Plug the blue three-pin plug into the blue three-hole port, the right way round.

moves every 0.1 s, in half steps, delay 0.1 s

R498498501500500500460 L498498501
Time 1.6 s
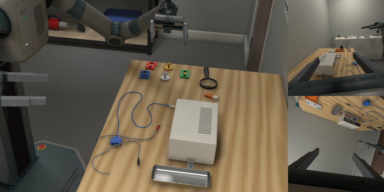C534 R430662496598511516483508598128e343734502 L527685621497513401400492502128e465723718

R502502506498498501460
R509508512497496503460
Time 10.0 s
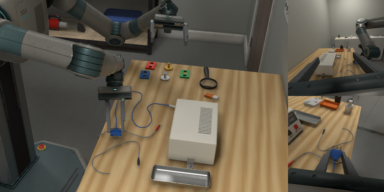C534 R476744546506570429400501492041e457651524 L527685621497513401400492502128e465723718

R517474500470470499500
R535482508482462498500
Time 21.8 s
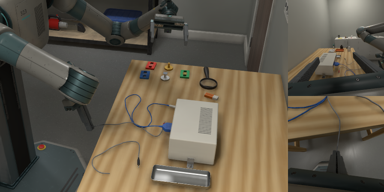C534 R447766577532593482452500412002e450671515 L527685621497513401400492502128e465723718

hold
hold
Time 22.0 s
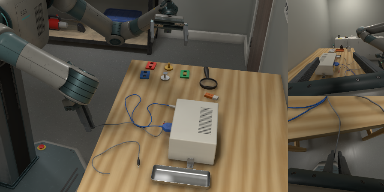C534 R447766577532593482452500412028e450671515 L527685621497513401400492502128e465723718

hold
R500494500500500500534
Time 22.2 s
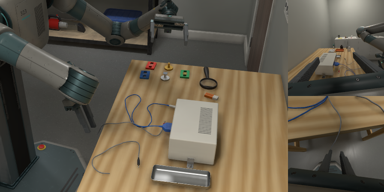C534 R447766577532593482452499412030e450671515 L527685621497513401400492502128e465723718

R502482499
R509462496
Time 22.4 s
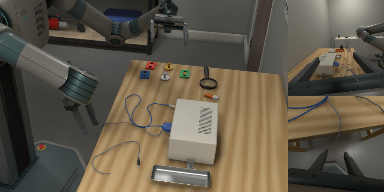C534 R447766577532593482452499412064e450671515 L527685621497513401400492502128e465723718

R514438492
R522422490
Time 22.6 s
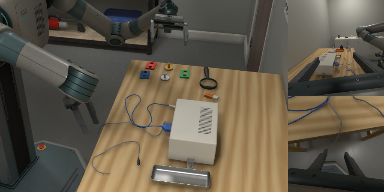C534 R448763576532593482452499412064e450669515 L527685621497513401400492502128e465723718

R524414489
R522418492
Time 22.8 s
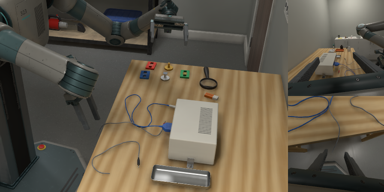C534 R450757576532593482452500412064e450664513 L527685621497513401400492502128e465723718

R517432494e498432488
R511454496e497454493
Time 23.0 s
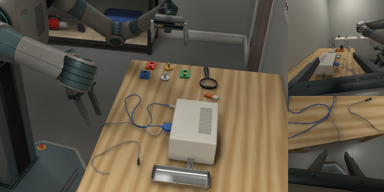C534 R452750575532593482452500412064e450657512 L527685621497513401400492502128e465723718

Re498474494
R501490497
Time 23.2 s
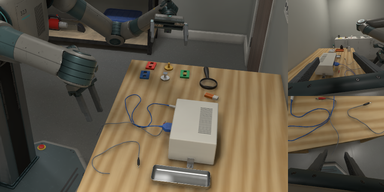C534 R453747575532593482452499412064e450653511 L527685621497513401400492502128e465723718

hold
hold
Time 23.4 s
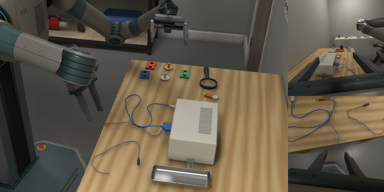C534 R453746575532593482452499412064e450651511 L527685621497513401400492502128e465723718

hold
hold
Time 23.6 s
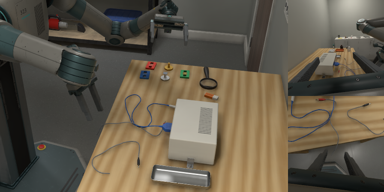C534 R453746575532593482452499412064e450651511 L527685621497513401400492502128e464723718

hold
hold
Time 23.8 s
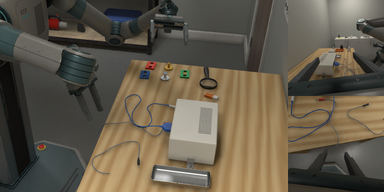C534 R453746575532593482452499412064e450651511 L527685621497513401400492502128e464723718

hold
hold
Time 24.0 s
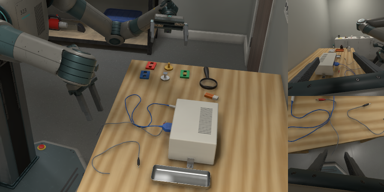C534 R453746575532593482452499412064e450651511 L527685621497513401400492502128e465723718

hold
hold
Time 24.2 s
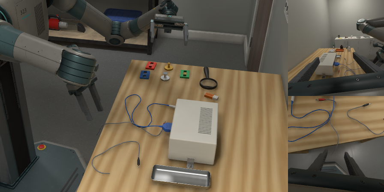C534 R453746575532593482452499412064e450651511 L527685621497513401400492502128e465723718

done
